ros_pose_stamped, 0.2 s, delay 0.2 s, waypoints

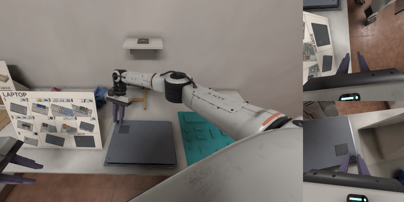R 520 10 850, -32 32 -89, 71 71 0, 28. L 375 327 918, 0 0 -100, -94 33 0, 31. Base. Head -24 47. Camera 143 -32 1369, 62 -28 -73, -41 -91 0
right_pose: {position: {x: 0.5205, y: 0.0104, z: 0.8500}, orientation: {x: -0.373, y: -0.898, z: -0.090, w: 0.217}}
right_gripper: {position: 0.0276}
left_pose: {position: {x: 0.3751, y: 0.3274, z: 0.9176}, orientation: {x: -0.578, y: 0.816, z: 0.001, w: 0.001}}
left_gripper: {position: 0.0310}
base: {forward: 0.0000, left: 0.0000, turn_left: 0.000}
head: {pan: -0.420, tilt: 0.819}

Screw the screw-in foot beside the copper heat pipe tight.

right_pose: {position: {x: 0.5219, y: 0.0109, z: 0.8491}, orientation: {x: -0.378, y: -0.896, z: -0.089, w: 0.215}}
right_gripper: {position: 0.0196}
left_pose: {position: {x: 0.3753, y: 0.3273, z: 0.9174}, orientation: {x: -0.577, y: 0.817, z: 0.000, w: 0.000}}
base: {forward: 0.0001, left: -0.0001, turn_left: 0.000}
